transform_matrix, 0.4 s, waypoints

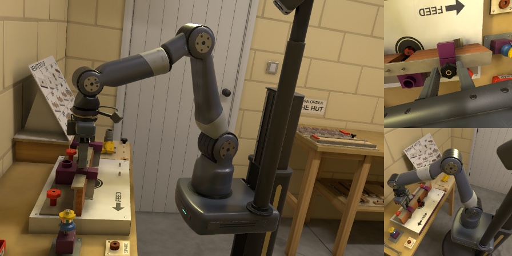R 510 108 162, 0 0 -100, -5 100 0, 34. Base. Camera 540 1042 542, -33 -91 -26, -94 30 15
matrix: -0.999 -0.050 0.003 0.510 -0.050 0.999 -0.001 0.108 -0.003 -0.001 -1.000 0.162; gripper: 0.034
base: 0.000 0.000 0.000

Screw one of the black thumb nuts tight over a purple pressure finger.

matrix: -0.576 -0.818 0.002 0.510 -0.818 0.576 0.001 0.108 -0.002 -0.001 -1.000 0.161
